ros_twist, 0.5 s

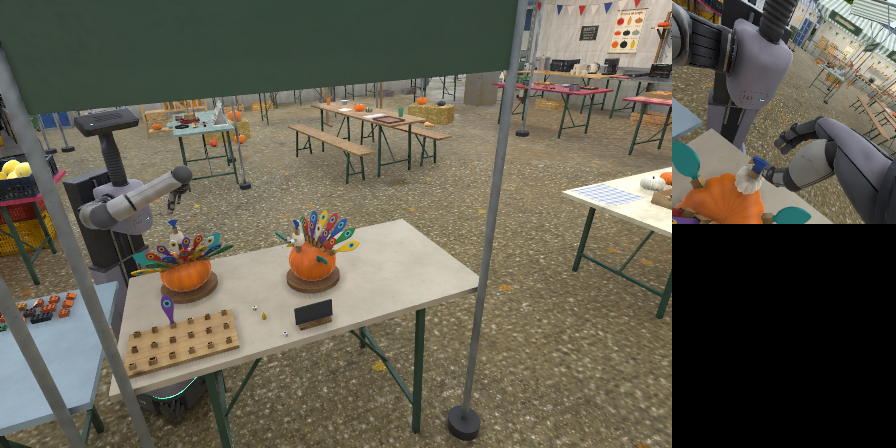R 356 -35 349, -24 -22 -94, -72 69 2, 27, tips 13 19 104, 20 59 106, 5 59 105, -9 34 55. Base. Camera 1556 -1067 936, -38 82 -43, 91 40 -5

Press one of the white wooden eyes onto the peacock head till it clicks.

twist: {linear: {x: 0.091, y: -0.035, z: 0.003}, angular: {x: -0.46, y: 0.02, z: -1.04}}
gripper: {position: 0.027}
thumb: {thumb_x: 0.000, thumb_y: 0.000, thumb_z: 0.000}
index: {index_x: 0.000, index_y: 0.000, index_z: 0.000}
middle: {middle_x: 0.000, middle_y: 0.000, middle_z: 0.000}
ring: {ring_x: 0.000, ring_y: 0.000, ring_z: 0.000}
cmd_vel: {linear: {x: 0.000, y: 0.000}, angular: {z: 0.000}}
